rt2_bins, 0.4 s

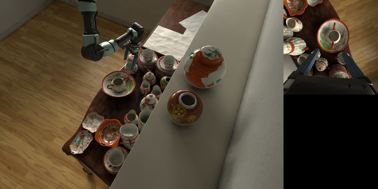R 215 68 243, -12 -21 -97, -86 51 0, 80. Camera 641 -655 1191, -22 49 -84, 89 46 4

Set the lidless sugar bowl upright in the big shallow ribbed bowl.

1 128 128 128 128 128 128 0
